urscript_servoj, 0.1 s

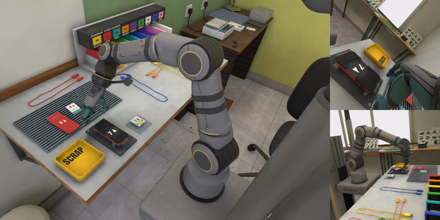R joints 15 19 13 97 34 71 -104, 447 80 49, -6 0 -100, 1 100 0, 33, tips 13 8 92, 13 70 93, 5 37 62. Torso joints 446. Base. Camera 10 416 586, 35 -65 -67, -82 -56 11
servoj([0.2634, 0.3377, 0.2349, 1.7014, 0.6008, 1.2470, -1.8112])
rq_move(151)
set_thumb([0.013, 0.008, 0.092])
set_index([0.013, 0.070, 0.093])
set_middle([0.005, 0.037, 0.062])
set_torso([0.446])
set_base([0.000, 0.000, 0.0000])

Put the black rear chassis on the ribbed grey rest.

servoj([0.2906, 0.2076, 0.2410, 1.8960, 0.6386, 1.2285, -1.8639])
set_middle([0.005, 0.037, 0.061])
set_base([0.000, 0.000, -0.0001])
